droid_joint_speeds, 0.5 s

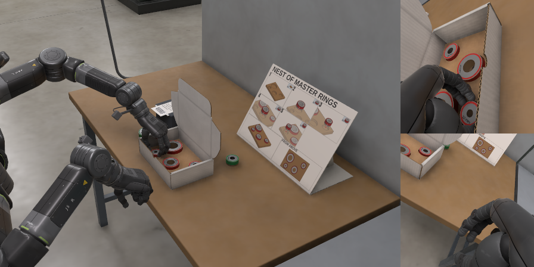R joints 115 100 -77 125 93 -78 30, 380 -396 168, -1 13 -99, 100 0 -1, 22, tips 14 27 124, 24 65 126, 6 64 126, -10 41 65, -21 38 58. L joints 110 16 -108 75 104 -41 -2, 608 -34 33, 1 1 -100, -54 84 0, 33, tips 15 -22 125, 24 -68 125, 6 -70 126, -10 -44 55, -22 -42 50. Torso joints 171. Base. Camera 63 -1311 981, 42 73 -54, 87 -50 0

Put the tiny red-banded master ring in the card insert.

[-0.10, -0.59, -0.13, -0.64, 0.05, 0.28, 0.06, 0.70, 0.002, -0.001, 0.000, 0.001, 0.001, -0.002, 0.000, 0.000, 0.000, 0.000, 0.000, 0.000, 0.000, 0.000, 0.000, 0.05, 0.01, 0.04, 0.00, 0.04, -0.07, -0.01, 0.55, 0.000, 0.005, -0.002, 0.000, -0.011, 0.000, 0.000, -0.007, 0.000, 0.000, 0.005, 0.016, 0.000, 0.002, 0.009, 0.004, 0.000, 0.000, 0.000]
